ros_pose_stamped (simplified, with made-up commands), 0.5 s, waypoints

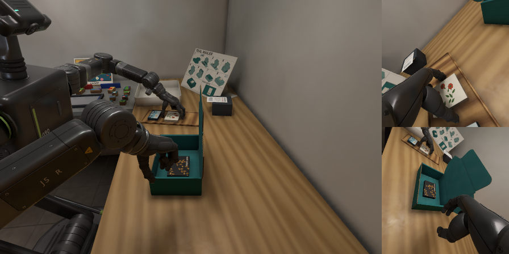R 487 -201 173, 8 -3 -100, 50 87 1, 36, tips 15 21 124, 24 72 125, 6 73 125, -10 40 66, -22 39 59. L 465 403 19, 2 -1 -100, -99 13 -3, 96, tips 15 9 124, 24 -103 125, 6 -103 126, -10 -40 66, -22 -39 60. Base. Camera 573 -594 539, -1 86 -51, 100 0 -1
right_pose: {position: {x: 0.4865, y: -0.2005, z: 0.1732}, orientation: {x: 0.260, y: 0.965, z: -0.006, w: 0.043}}
right_gripper: {position: 0.0360}
right_thumb: {thumb_x: 0.0151, thumb_y: 0.0211, thumb_z: 0.1241}
right_index: {index_x: 0.0236, index_y: 0.0718, index_z: 0.1253}
right_middle: {middle_x: 0.0063, middle_y: 0.0726, middle_z: 0.1251}
right_ring: {ring_x: -0.0098, ring_y: 0.0401, ring_z: 0.0665}
right_little: {little_x: -0.0216, little_y: 0.0393, little_z: 0.0595}
left_pose: {position: {x: 0.4646, y: 0.4032, z: 0.0186}, orientation: {x: -0.658, y: 0.752, z: -0.013, w: 0.005}}
left_gripper: {position: 0.0960}
left_thumb: {thumb_x: 0.0151, thumb_y: 0.0091, thumb_z: 0.1238}
left_index: {index_x: 0.0238, index_y: -0.1028, index_z: 0.1250}
left_middle: {middle_x: 0.0063, middle_y: -0.1031, middle_z: 0.1256}
left_ring: {ring_x: -0.0100, ring_y: -0.0400, ring_z: 0.0660}
left_little: {little_x: -0.0216, little_y: -0.0389, little_z: 0.0596}
base: {forward: 0.0000, left: 0.0000, turn_left: 0.000}

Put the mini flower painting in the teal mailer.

right_pose: {position: {x: 0.4864, y: -0.2009, z: 0.1732}, orientation: {x: 0.256, y: 0.966, z: -0.007, w: 0.043}}
right_gripper: {position: 0.0365}
right_thumb: {thumb_x: 0.0152, thumb_y: 0.0208, thumb_z: 0.1241}
right_index: {index_x: 0.0241, index_y: 0.0723, index_z: 0.1253}
right_middle: {middle_x: 0.0062, middle_y: 0.0721, middle_z: 0.1251}
right_ring: {ring_x: -0.0098, ring_y: 0.0408, ring_z: 0.0669}
right_little: {little_x: -0.0210, little_y: 0.0395, little_z: 0.0586}
left_pose: {position: {x: 0.4647, y: 0.4033, z: 0.0184}, orientation: {x: -0.659, y: 0.752, z: -0.013, w: 0.005}}
left_gripper: {position: 0.0796}
left_thumb: {thumb_x: 0.0152, thumb_y: 0.0002, thumb_z: 0.1244}
left_index: {index_x: 0.0237, index_y: -0.0932, index_z: 0.1259}
left_middle: {middle_x: 0.0063, middle_y: -0.0941, middle_z: 0.1254}
left_ring: {ring_x: -0.0101, ring_y: -0.0409, ring_z: 0.0647}
left_little: {little_x: -0.0214, little_y: -0.0389, little_z: 0.0596}
base: {forward: -0.0004, left: -0.0001, turn_left: 0.000}
